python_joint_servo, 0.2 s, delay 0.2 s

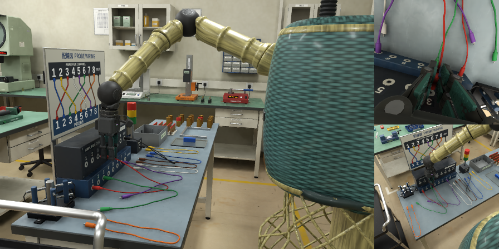R joints 117 18 45 100 -68 -52 63, 749 -23 128, 4 0 -100, -4 100 0, 11. Torso joints 687. Base. Camera 256 945 492, 19 -95 -22, -98 -21 3
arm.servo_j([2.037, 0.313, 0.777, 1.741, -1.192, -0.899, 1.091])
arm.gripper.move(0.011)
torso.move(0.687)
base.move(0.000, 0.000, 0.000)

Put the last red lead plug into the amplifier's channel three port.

arm.servo_j([2.033, 0.310, 0.778, 1.729, -1.187, -0.902, 1.083])
arm.gripper.move(0.000)
